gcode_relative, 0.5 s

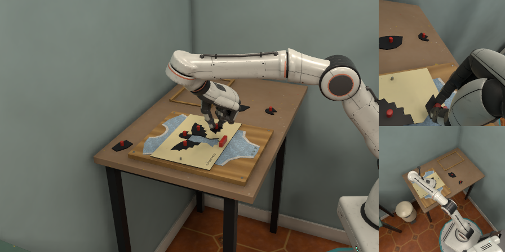R 588 -213 86, 7 -21 -97, -94 -35 1, 0, tips 21 52 176, 23 81 178, 9 63 92, -14 60 81, -31 59 74. Base. Camera 651 978 745, 2 -87 -49, -100 -1 -3

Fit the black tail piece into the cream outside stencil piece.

G91 G1 X12.0 Y13.9 Z-19.6 A-0.1 B0.1 C-1.3 S0.0
